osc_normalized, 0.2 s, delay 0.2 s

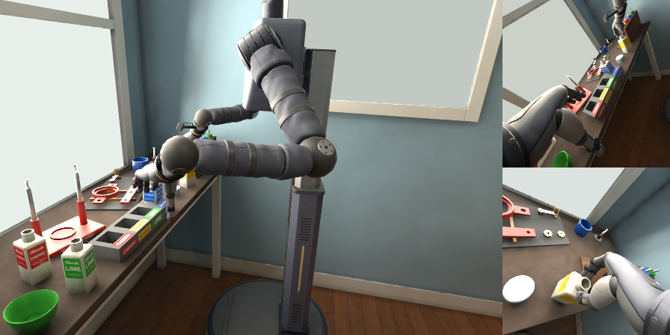R 399 -207 917, 0 0 -100, 77 -64 0, 30, tips 15 25 124, 24 70 125, 6 71 125, -10 40 65, -21 39 59. L 290 432 1015, 18 -19 -96, -65 72 -26, 96, tips 15 12 123, 21 -106 124, 4 -106 125, -13 -107 122, -28 -104 102. Base. Camera 25 1127 1362, 6 -94 -33, -100 -8 4

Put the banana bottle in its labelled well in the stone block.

[0.001, 0.001, -0.003, 0.000, 0.000, 0.000, 0.59, 0.000, 0.027, 0.001, 0.000, -0.052, 0.000, 0.000, -0.032, 0.000, 0.000, 0.000, 0.000, 0.000, 0.000, 0.000, 0.000, 0.000, 0.000, 0.000, 0.000, 0.000, -1.00, 0.000, 0.000, 0.000, 0.000, 0.000, 0.000, 0.000, 0.000, 0.000, 0.000, 0.000, 0.000, 0.000, 0.000, 0.000, 0.000, 0.000, 0.000]
